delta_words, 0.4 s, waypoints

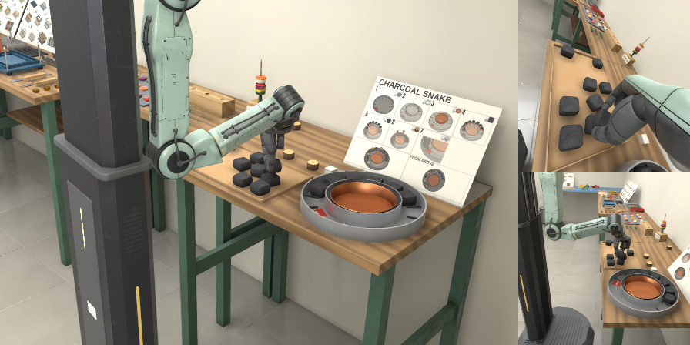R 48 755 1663, -1 100 2, -16 -2 99, 26, tips 19 25 149, 20 87 150, 8 54 76, -13 51 67. Base. Camera 836, 1 43 90, 100 -3 0

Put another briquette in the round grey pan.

R right 72 down 1 near 71 tipnear 1 cw 13 tipright 1 close 15t501512498i501488498m500500500r500500500 B500500500
